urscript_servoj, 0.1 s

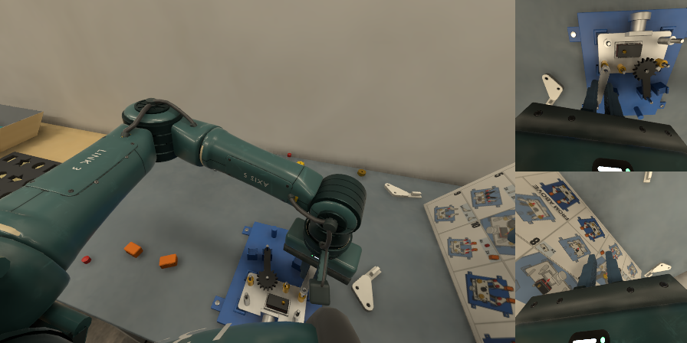R joints 95 69 -86 105 -86 98 -115, 428 -351 169, 0 0 -100, 48 88 -1, 18. L joints 89 12 -98 113 -94 84 -93, 316 -20 66, 0 1 -100, 26 97 1, 13. Torso joints 346. Base. Head 17 40. Camera 110 25 483, 73 22 -64, 29 -96 0
servoj([1.6617, 1.2044, -1.5022, 1.8400, -1.5000, 1.7152, -1.9986]) # right
rq_move(214) # right
servoj([1.5461, 0.2083, -1.7041, 1.9791, -1.6461, 1.4611, -1.6283]) # left
rq_move(225) # left
set_torso([0.346])
set_base([0.000, 0.000, 0.0000])
set_head([0.2962, 0.7009])

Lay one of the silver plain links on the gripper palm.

servoj([1.5360, 0.2119, -1.7094, 1.9714, -1.6499, 1.4532, -1.6391]) # left
rq_move(255) # left
set_base([0.000, 0.000, -0.0001])
set_head([0.2935, 0.7009])
